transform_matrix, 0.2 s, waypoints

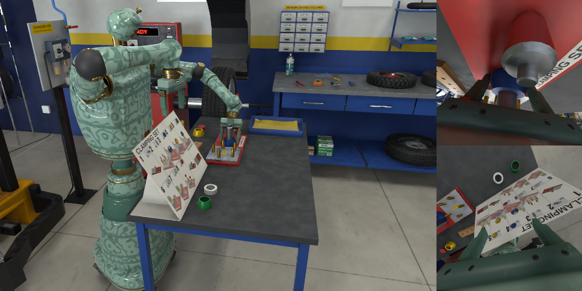R 380 -220 339, 0 0 -100, -26 -97 0, 95. L 508 215 31, 1 -58 -82, 100 1 0, 77. Base. Camera 817 -1324 723, -21 88 -41, 97 23 -1
right matrix: 0.965 -0.261 -0.003 0.380 -0.261 -0.965 -0.003 -0.220 -0.002 0.004 -1.000 0.339; gripper: 0.095
left matrix: -0.009 1.000 0.007 0.508 0.815 0.012 -0.579 0.215 -0.579 0.000 -0.815 0.031; gripper: 0.077
base: 0.000 0.000 0.000

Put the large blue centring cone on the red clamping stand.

right matrix: 0.965 -0.261 -0.003 0.379 -0.261 -0.965 -0.004 -0.220 -0.002 0.004 -1.000 0.340
left matrix: -0.009 1.000 0.008 0.508 0.816 0.012 -0.578 0.215 -0.578 0.001 -0.816 0.030; gripper: 0.092
